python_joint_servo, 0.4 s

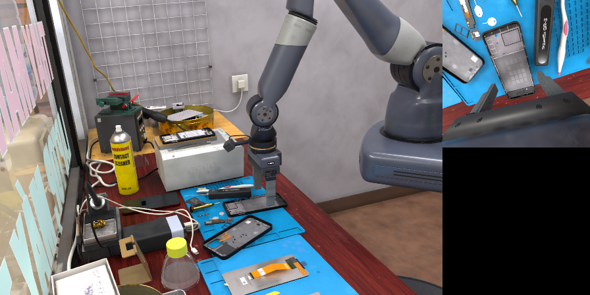R joints -34 53 101 1 25 -9, 390 220 37, 1 1 -100, 67 -74 0, 87. Torso joints 530. Camera 36 1056 517, 46 -81 -36, -88 -47 -7
arm.servo_j([-0.586, 0.932, 1.760, 0.009, 0.439, -0.160])
arm.gripper.move(0.087)
torso.move(0.530)

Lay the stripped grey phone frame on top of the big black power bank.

arm.servo_j([-0.585, 0.979, 1.749, 0.010, 0.403, -0.163])
